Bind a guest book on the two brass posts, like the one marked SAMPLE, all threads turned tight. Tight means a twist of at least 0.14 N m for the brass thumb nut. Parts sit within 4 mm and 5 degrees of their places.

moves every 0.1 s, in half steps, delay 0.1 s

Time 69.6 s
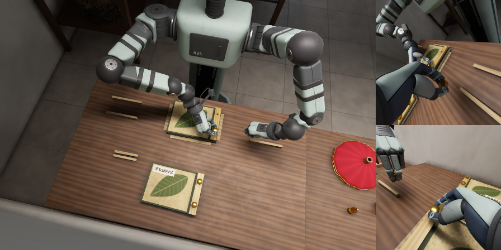C567 R537740348566575496495499400008t513525604i513554605m506538554r492536548e443675377 L575732341499600500589501455014t513474604i519447605m505448605r492464547e586632364

R500506500
R500508500
R498508501
R499508503
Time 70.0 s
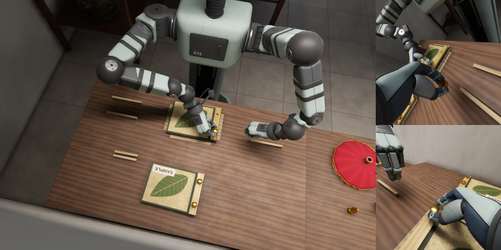C567 R537741347566575496495499400008t513525604i513554605m506538554r492536548e443677377 L575732341499600500589501455014t513474604i519447605m505448605r492464547e586632364

R499510503
R501510502
R501508502
R499508503
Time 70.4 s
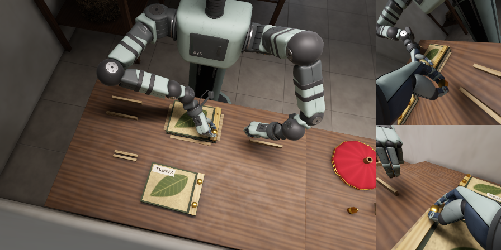C567 R537744347565575496495499400008t513525604i513554605m506538554r492536548e443679376 L575732341499600500589501455014t513474604i519447605m505448605r492464547e586632364

R499508503
R499508503t501507498i501492498m500499501r500499501
R499498503t501508498i501491498
Rt501509498m499500500r499500500
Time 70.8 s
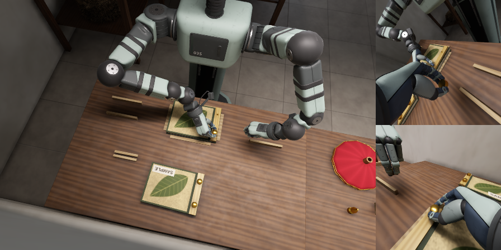C567 R537745347566575496495499400008t514525604i513554605m506537554r492536548e442680376 L575732342499600500589501455014t513474604i519447605m505448605r492464547e586632364

Rm500501499r500501499
hold
Rm500500499r500500499
hold
Rt500507498i501492498r500500499
Rt500503499i500497499
